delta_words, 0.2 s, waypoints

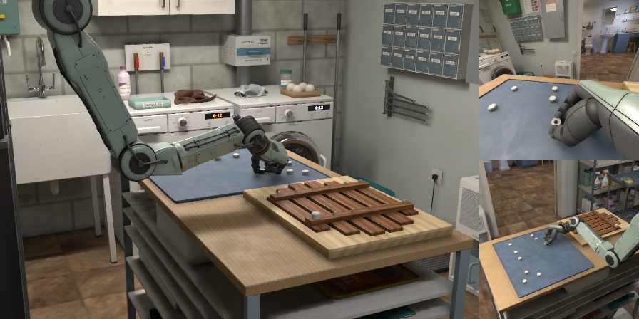R 75 546 1866, -25 78 58, 92 0 40, 6, tips 20 37 148, 21 72 150, 8 52 86, -13 48 76. Base. Camera 568, 0 27 96, 100 0 0

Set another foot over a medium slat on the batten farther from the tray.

R up 2 close 6t499504499i500496499m500500496r500501497 B500500500
